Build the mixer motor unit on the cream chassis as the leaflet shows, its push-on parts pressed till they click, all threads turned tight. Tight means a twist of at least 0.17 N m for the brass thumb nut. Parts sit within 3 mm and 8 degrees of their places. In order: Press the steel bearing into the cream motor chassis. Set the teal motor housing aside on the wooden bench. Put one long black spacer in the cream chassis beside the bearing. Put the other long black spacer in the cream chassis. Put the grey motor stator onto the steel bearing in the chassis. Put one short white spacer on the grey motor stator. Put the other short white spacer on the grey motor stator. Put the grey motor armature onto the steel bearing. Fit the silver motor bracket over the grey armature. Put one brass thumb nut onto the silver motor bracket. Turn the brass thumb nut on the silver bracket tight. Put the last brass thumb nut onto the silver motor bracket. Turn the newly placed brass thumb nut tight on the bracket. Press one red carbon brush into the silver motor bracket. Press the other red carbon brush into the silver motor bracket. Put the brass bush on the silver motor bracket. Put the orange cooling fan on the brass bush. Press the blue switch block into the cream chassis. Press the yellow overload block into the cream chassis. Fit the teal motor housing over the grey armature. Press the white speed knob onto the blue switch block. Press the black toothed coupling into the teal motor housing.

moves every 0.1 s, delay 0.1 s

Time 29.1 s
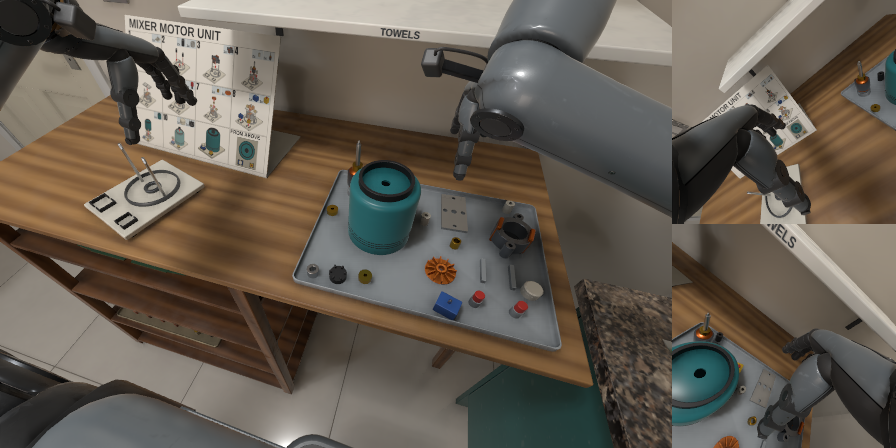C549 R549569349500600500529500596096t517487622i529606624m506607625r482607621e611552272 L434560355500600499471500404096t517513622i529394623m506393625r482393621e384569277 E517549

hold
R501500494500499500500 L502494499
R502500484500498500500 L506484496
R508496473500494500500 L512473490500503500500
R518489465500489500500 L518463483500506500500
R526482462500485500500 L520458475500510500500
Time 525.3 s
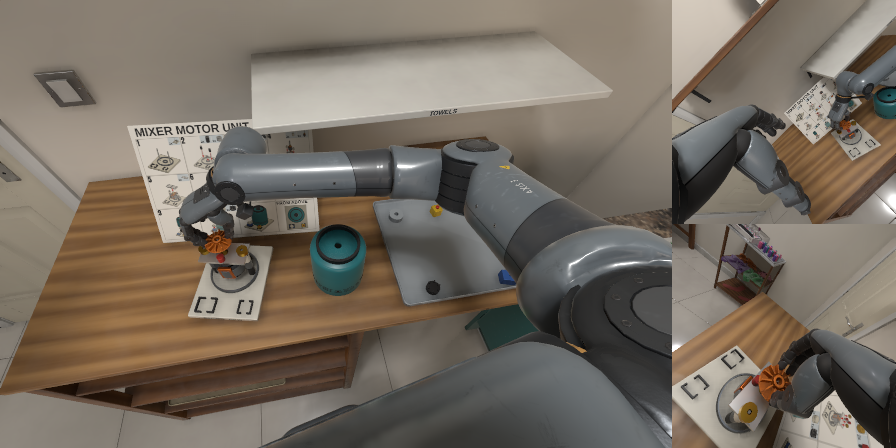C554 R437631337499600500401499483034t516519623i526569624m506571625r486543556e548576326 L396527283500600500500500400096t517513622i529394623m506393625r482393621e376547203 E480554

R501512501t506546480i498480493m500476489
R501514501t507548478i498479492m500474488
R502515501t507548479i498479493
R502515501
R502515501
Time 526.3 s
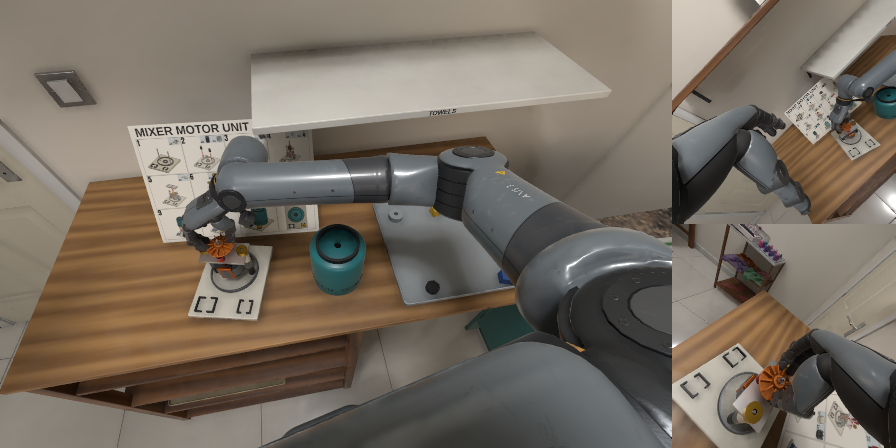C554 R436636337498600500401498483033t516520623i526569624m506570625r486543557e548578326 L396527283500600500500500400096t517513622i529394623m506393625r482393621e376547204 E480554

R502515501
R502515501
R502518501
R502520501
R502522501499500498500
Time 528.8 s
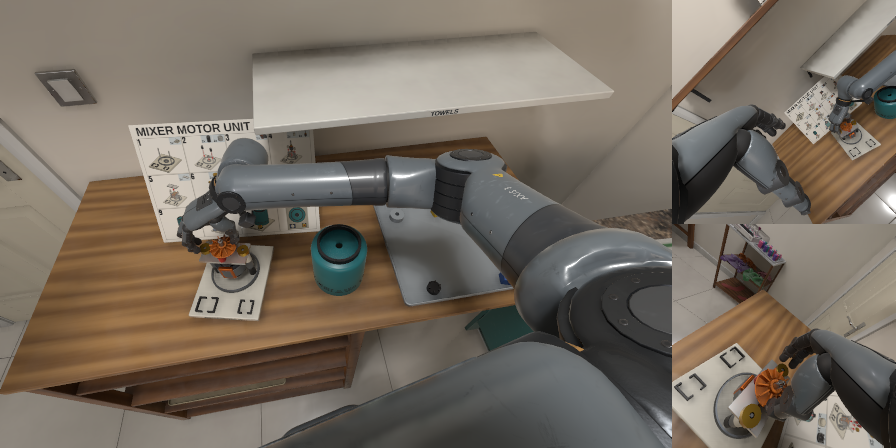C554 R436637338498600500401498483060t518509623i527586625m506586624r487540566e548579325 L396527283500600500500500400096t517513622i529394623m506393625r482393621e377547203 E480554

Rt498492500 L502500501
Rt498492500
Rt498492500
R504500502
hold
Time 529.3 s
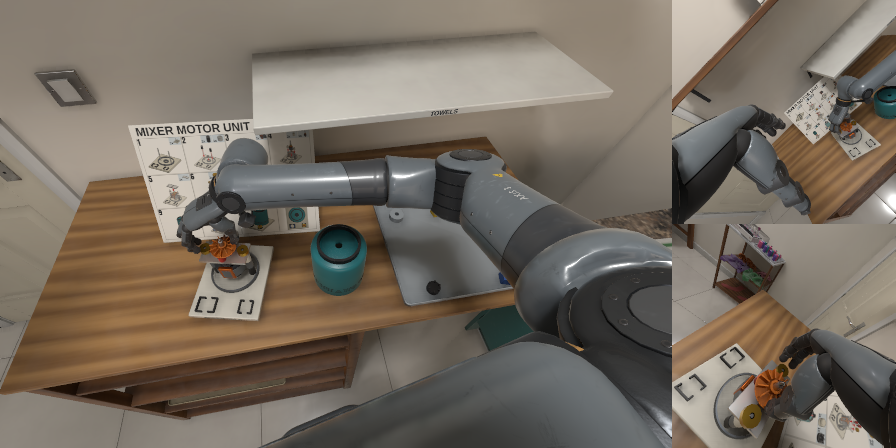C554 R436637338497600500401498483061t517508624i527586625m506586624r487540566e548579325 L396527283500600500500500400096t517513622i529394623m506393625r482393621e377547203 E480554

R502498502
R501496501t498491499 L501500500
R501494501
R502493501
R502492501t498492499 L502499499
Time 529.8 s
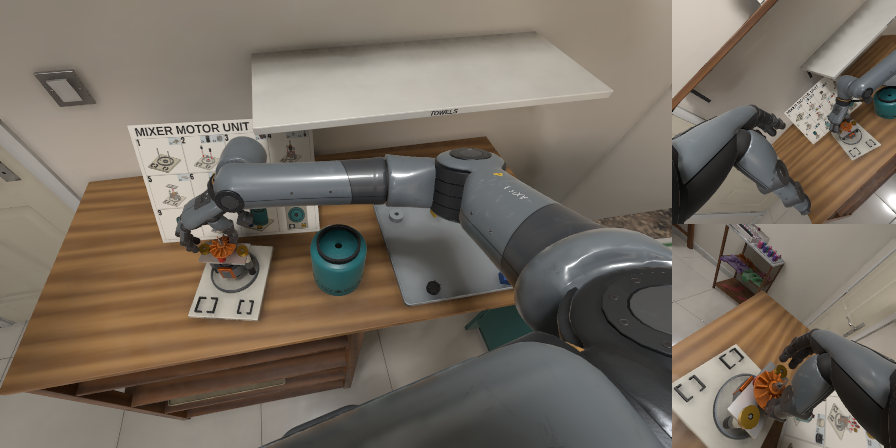C554 R436635337498600500401498483063t517506624i527586625m506586624r487540566e548579325 L396527283500600500500500400096t517513622i529394623m506393625r482393621e377547203 E480554

R501492500t499499499
R501493500t501505500
R500494500t501507501
Rt501506501
hold
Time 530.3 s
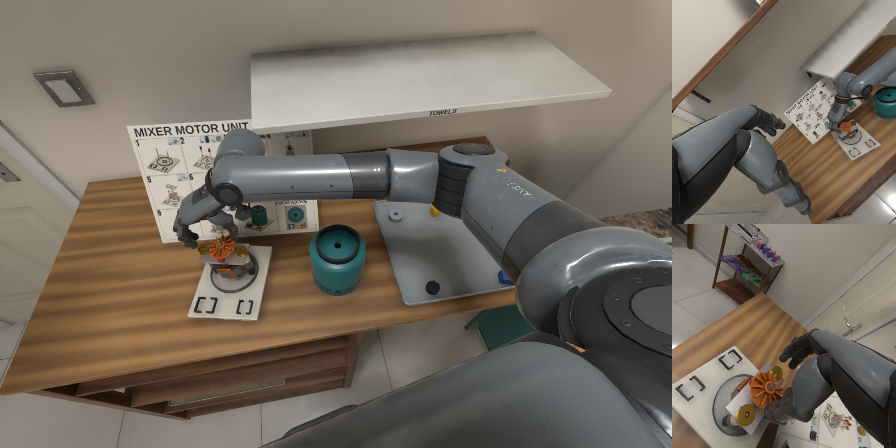C554 R436632338498600501401498483063t516506623i527586625m506586624r487540566e548577326 L396527283500600500500500400096t517513622i529394623m506393625r482393621e376547203 E480554

hold
hold
R501489499t500504500i500495500m500496500
R501477498t500509500i499490500m500490500
R502463496t501505500i500497500m500498500
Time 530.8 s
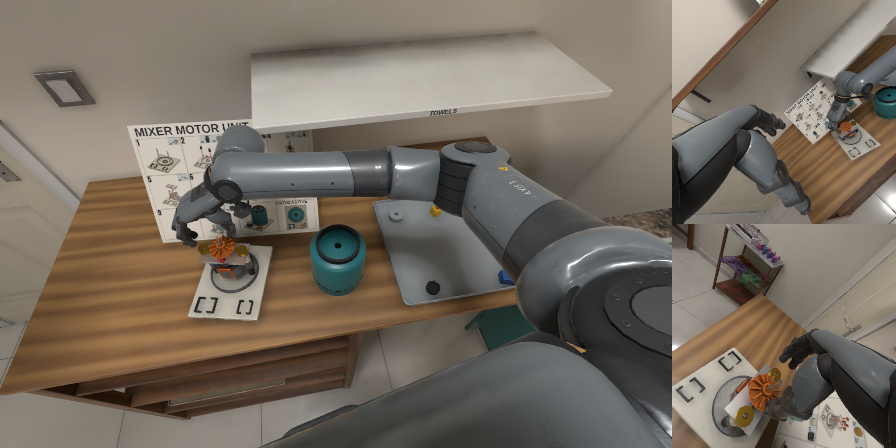C554 R436628337498600501401498483057t516510624i527583625m506584624r487540566e548577326 L396527283500600499500499400096t517513622i529394623m506393625r482393621e376547203 E480554

R503453494t502521497i499490499m500490498r500500498
R505447494t500502500i500497500m500497500r500500501e506475508
R507445494t500502500i500496500m500496500r500500501
R509445493t500513497i499492499m500492499r500500499
R510446493t500498500i500499500m500499500r500501500
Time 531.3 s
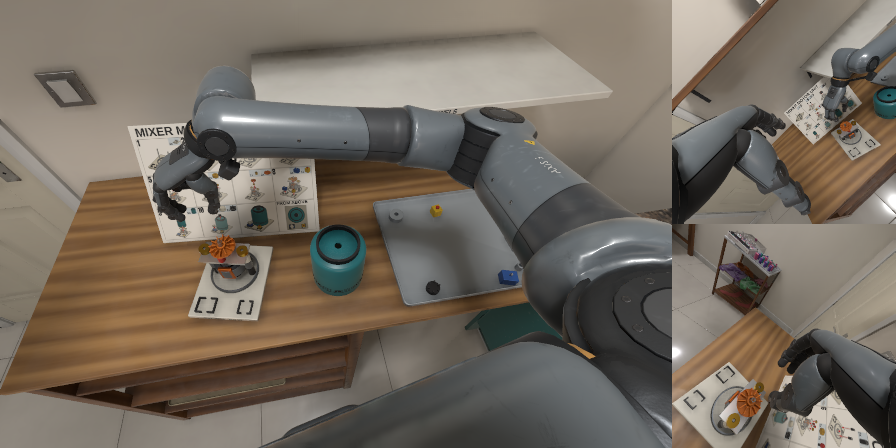C554 R438603335497600501401498483039t517520623i526575624m506575624r487540567e551566329 L396527283500600500500500400096t517513622i529394623m506393625r482393621e376547203 E480554

R512446492i500501500r500500501
R515447492m500504501r500500501
R519448491499499499500
R523450490
R530455488500499500500e520478499
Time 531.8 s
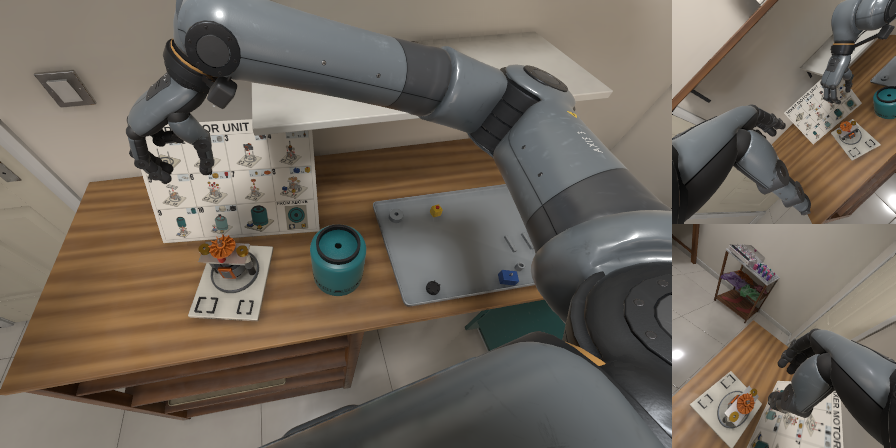C554 R447574330498600500402498483039t517519623i526574624m506575624r487540567e556555331 L396527283500600499500499400096t517513622i529394623m506393625r482393621e377547203 E480554

R536461488500498500500
R544471487
R549481487499498499500
R553493488499498499500
R555502489499497499500
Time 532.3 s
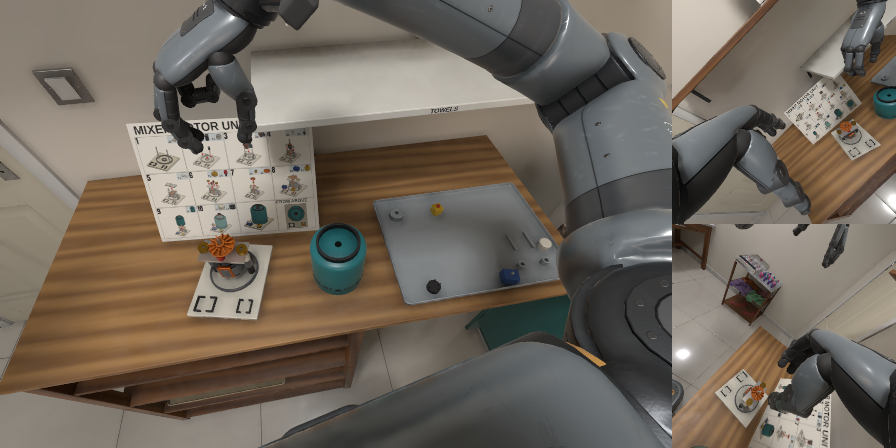C554 R469556323498600501402498480039t517519623i526574624m506575624r487540567e572546328 L396526283500600500500500400096t517513622i529394623m506393625r482393621e377545203 E480554

R555510492499497499500
R554515496499497499500e552500466 L500500500
R552520501499496499500
R550525504499495499500
R547531508499495499500
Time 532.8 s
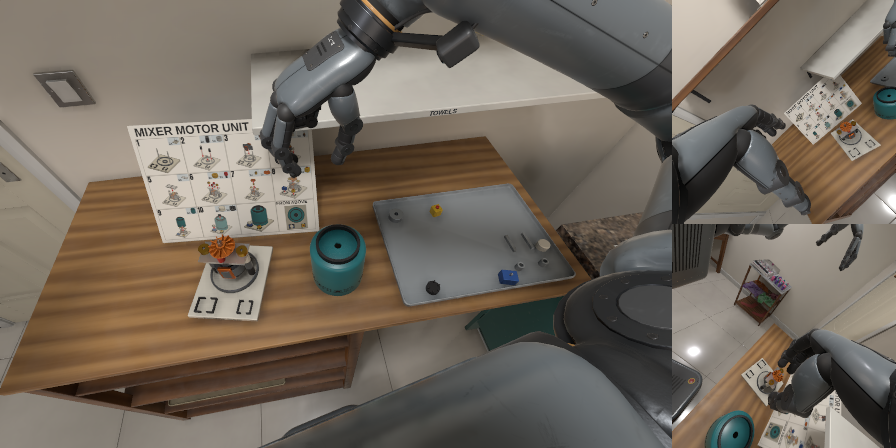C554 R497565321498600501403498474039t517519623i526574624m506575624r487540567e599547312 L396527283500600500500500400096t517513622i529394623m506393625r482393621e376547203 E480554

R544534512499495500500
R540538515500495499500
R535537516500495499500
R521523510
R508508504
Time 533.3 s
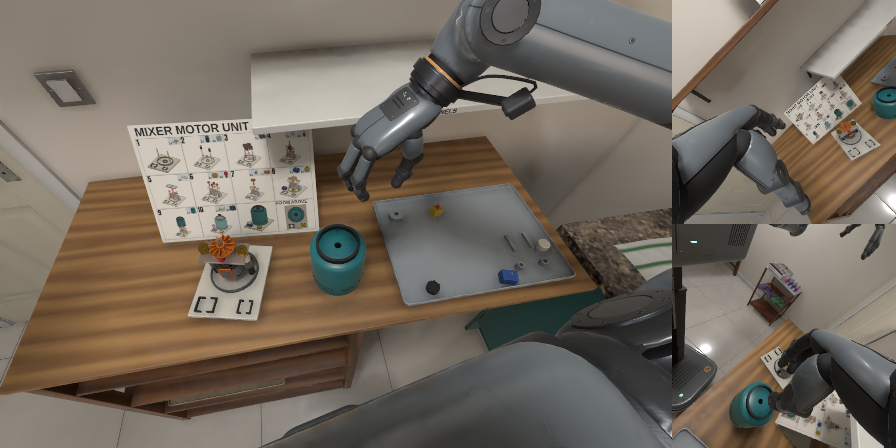C554 R518583328498600500406498466039t517518623i526574624m506575624r487540567e614545293 L396527283500600500500500400096t517513622i529394623m506393625r482393621e376547203 E480554

hold
hold
R499500499
hold
R509508504
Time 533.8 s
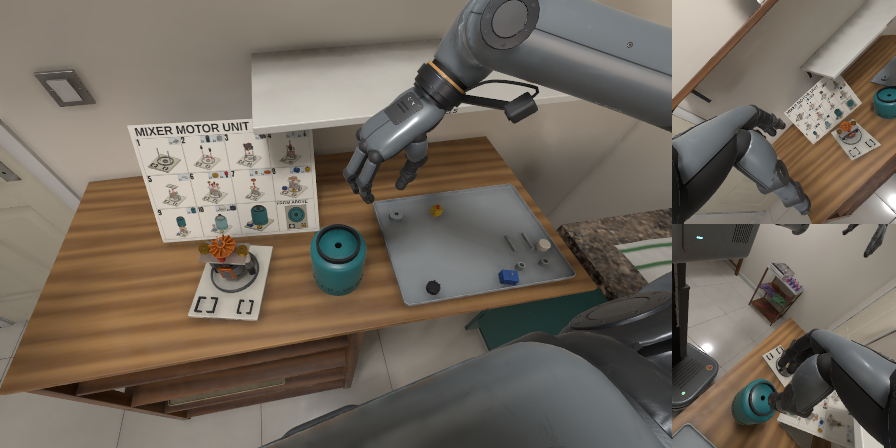C554 R519583329499600500406499466039t517518623i526574624m506575624r487540567e615545292 L396527283500600500500500400096t517513622i529394623m506393625r482393621e377547203 E480554

R524523511500499500500
R537533514
R543534514
R546531512500502500500
R547528510500504499500
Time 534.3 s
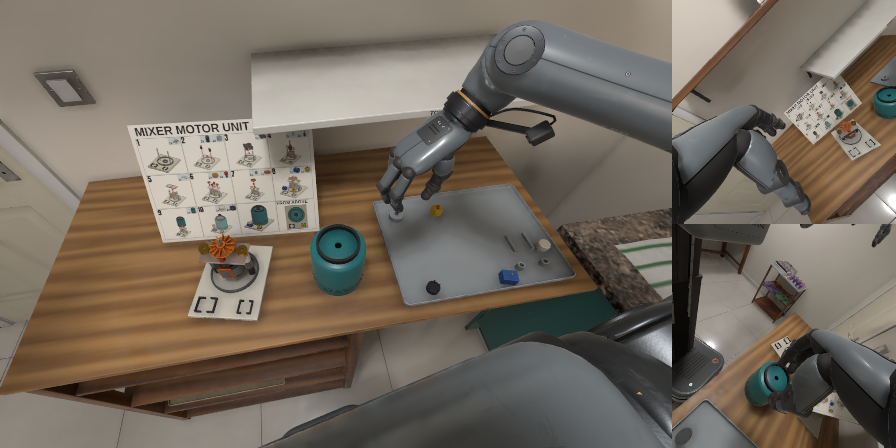C554 R535597334498600500406498465039t517518623i526574624m506575624r487540567e619548285 L396527283500600499500499400096t517513622i529394623m506393625r482393621e376547203 E480554

R549525508500506499500e508518474
R550521507500508499500e508518471
R551519506500509499500e506518472
R552517504500510499500e505516471
R553516503500512499500e503513473
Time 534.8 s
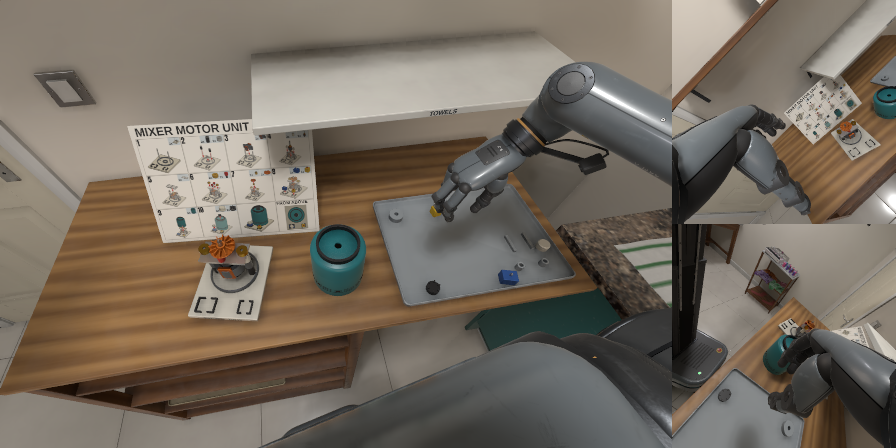C554 R562609339499600500402499478039t517518623i526574624m506575624r487540567e623558270 L396527283500600500500500400096t517513622i529394623m506393625r482393621e376547203 E480554

R553517502500513499500e502511474
R551520501500512499500e501510478
R549525500500511499500e500509482
R545531500500510500500e499509487
R541536499500509500500
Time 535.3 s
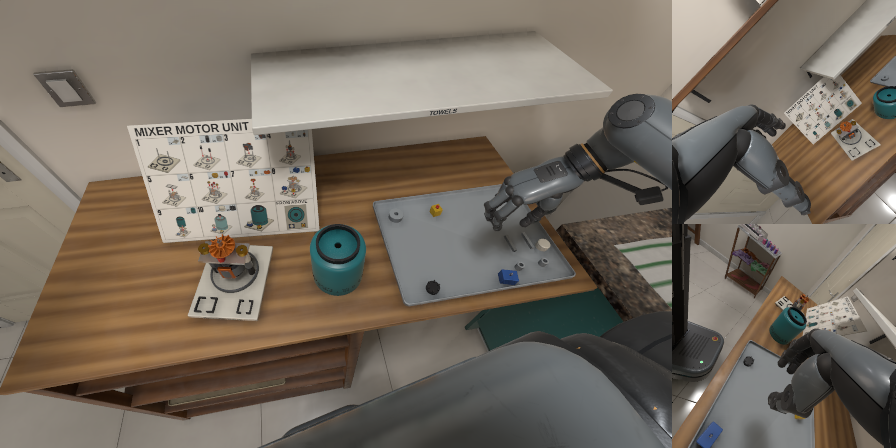C554 R590620339499600500400499500039t517518623i526574624m506575624r487540567e624565257 L396527283500600500500500400096t517513622i529394623m506393625r482393621e376547203 E480554

R536542497500508499500
R530546496500506499500
R524548496500504499500
R518547495500502499500e495514504
R512540496500501499500
